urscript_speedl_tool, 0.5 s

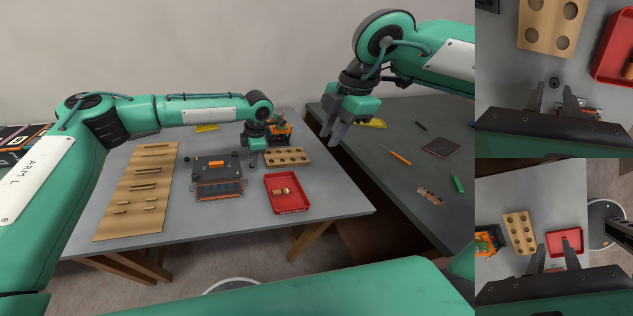R 239 252 331, 0 100 0, 15 0 -99, 31. L 55 416 410, 0 100 0, 15 0 -99, 33. Base. Head -8 45. Camera 457, 0 71 71, 100 0 0

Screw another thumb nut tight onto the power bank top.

speedl(in_tool([0.000, 0.000, 0.000, 0.00, 0.00, 0.00]), a=5) # right
rq_move(183) # right
speedl(in_tool([0.001, 0.001, 0.047, 0.00, -0.01, 0.00]), a=5) # left
rq_move(177) # left
set_base([0.000, 0.000, 0.000])
set_head([0.00, 0.00])
